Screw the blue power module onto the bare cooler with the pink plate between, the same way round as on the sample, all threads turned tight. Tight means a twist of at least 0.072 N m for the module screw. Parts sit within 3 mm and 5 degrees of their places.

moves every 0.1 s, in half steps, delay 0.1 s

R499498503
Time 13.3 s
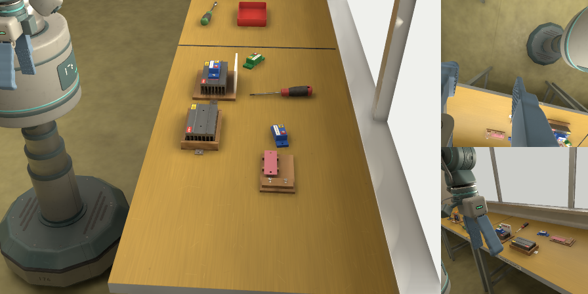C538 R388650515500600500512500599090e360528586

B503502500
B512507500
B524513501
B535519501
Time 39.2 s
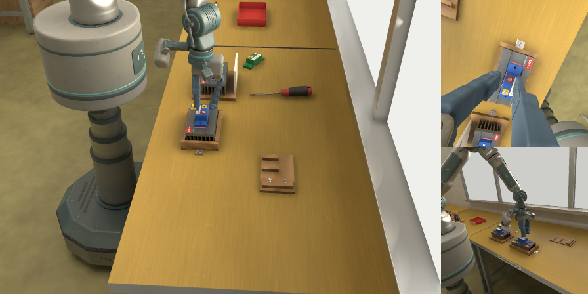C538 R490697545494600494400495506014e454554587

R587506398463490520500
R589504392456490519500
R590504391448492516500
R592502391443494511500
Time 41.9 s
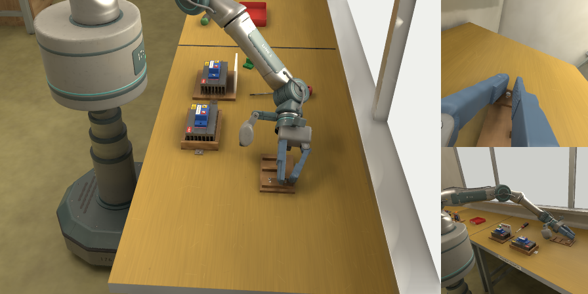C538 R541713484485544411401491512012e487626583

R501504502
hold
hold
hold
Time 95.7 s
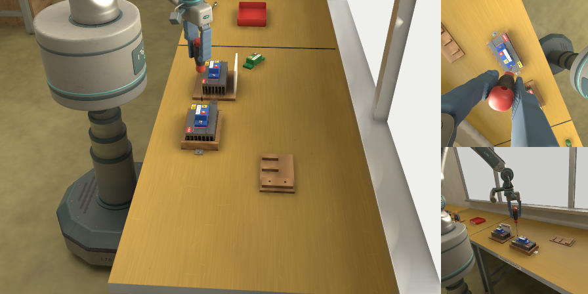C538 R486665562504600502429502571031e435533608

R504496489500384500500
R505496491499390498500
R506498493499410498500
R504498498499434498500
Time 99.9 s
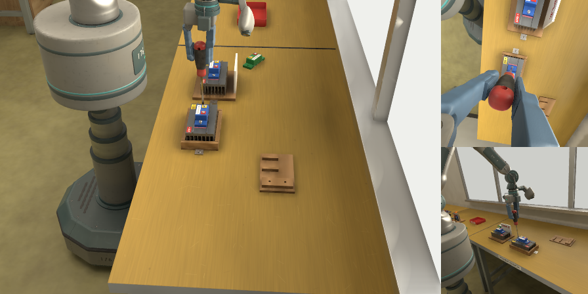C538 R494669562497600498596502471031e443537605

R493502486496614502500
R490500489496594502500
R490500493496566502500
R495492498498536501500
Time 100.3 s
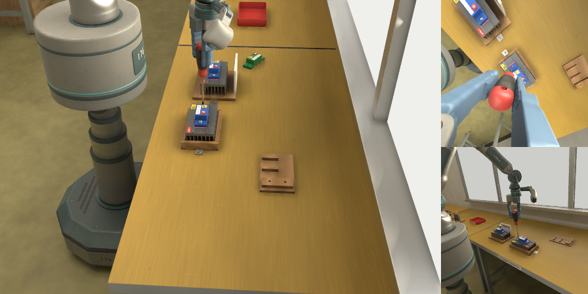C538 R493669559496600501546503411031e444538603

R496486502498508501500
R500486504498478501500
R500490509500450500500
R501494513500420500500
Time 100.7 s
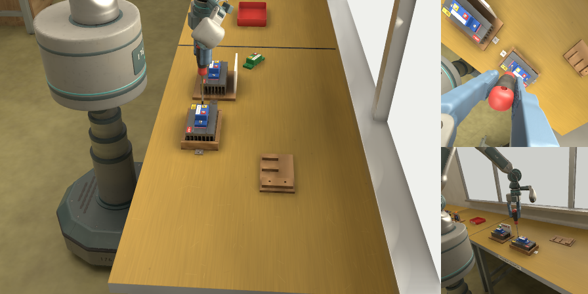C538 R493668558496600500539502408031e443538604

R499494516500398500500
R498492519500388500500
R495492518502386499500
R490494516502386499500
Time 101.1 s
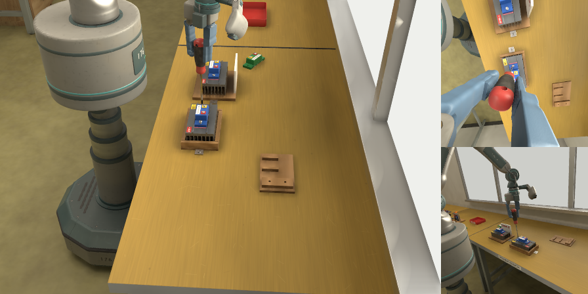C538 R493667561496600497590502455031e442536607

R489494514502386499500
R486492513502386499500
R485494511502386499500
R484496508502386499500
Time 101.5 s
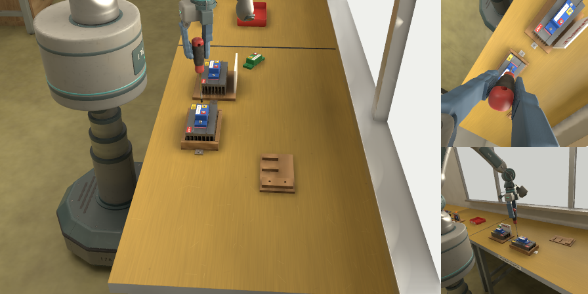C538 R491666564500600496592502539031e439534609

R486494502500384500500
R484494499500384500500
R484496499501386502500
R487496495501386502500
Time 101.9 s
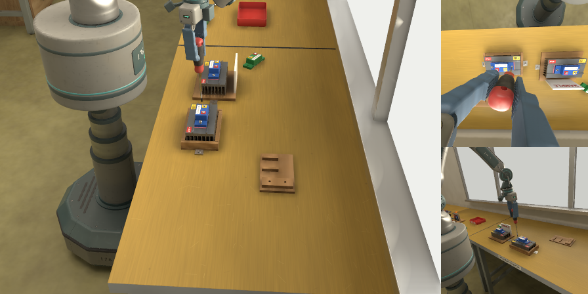C538 R488666564504600497530502596031e436533610

R489496492500384500500
R491496491502384499500
R493496490500384500500
R498496490500384500500
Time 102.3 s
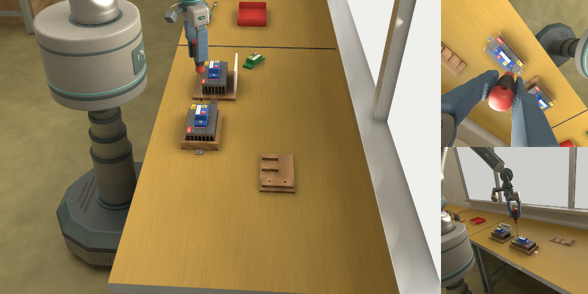C538 R486665562504600501446502584031e435533608

R502496490500384500500
R504496489500386500500
R505496491499390498500
R506496495499408498500
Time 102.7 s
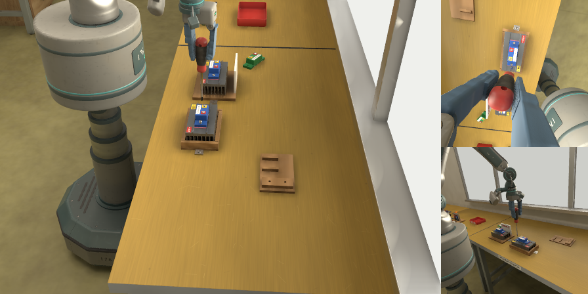C538 R487665560502600504401502514031e436534605

R504496498497434499500
R503496501497464499500
hold
R498498501
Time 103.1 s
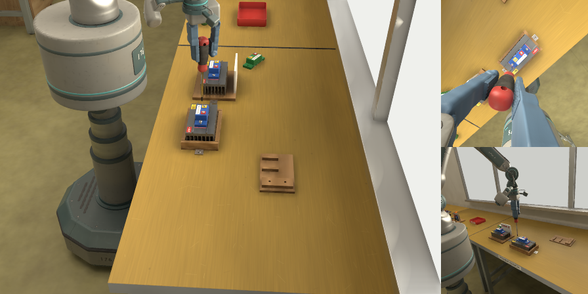C538 R488665559500600504407502463031e438535605

hold
R498498501502500499500
R499496503
R497496504500500500500
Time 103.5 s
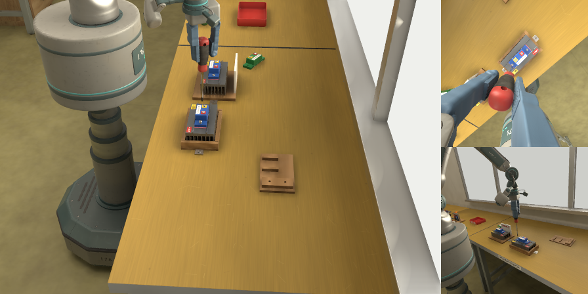C538 R488665558501600504407502462031e438535604

hold
hold
hold
R501504497
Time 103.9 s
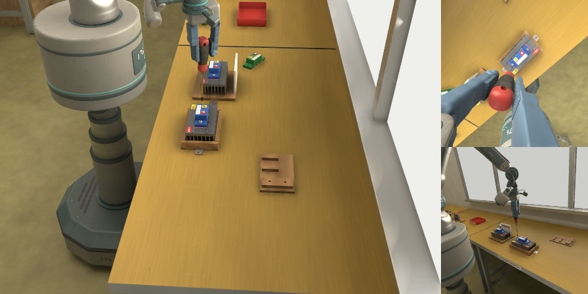C538 R488665559501600504407502462031e438535604

R503510492
R502512495
R498508501
R498506505
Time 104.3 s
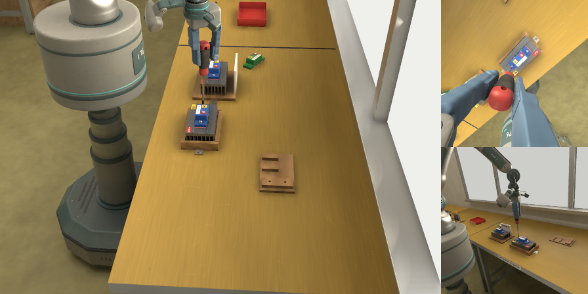C538 R489668557501600505407502462031e439537603

R498506505
R497506504
R496506502500504500500
R495502504500524500500
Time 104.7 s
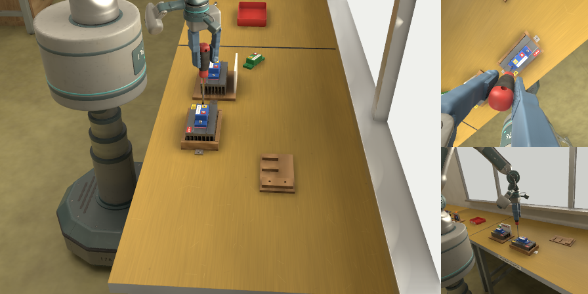C538 R489669558501600504407502463031e440537602

R492502506500548500500
R492502511500580500500
R491502513500604500500
R492502515501614502500
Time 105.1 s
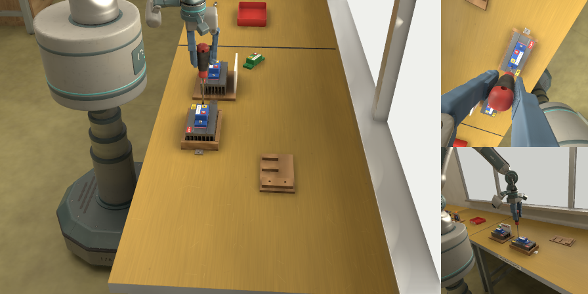C538 R487669559503600503400503507031e439536603

R494502516501616502500
R497502517501616502500
R500502518501616502500
R503502516500616500500
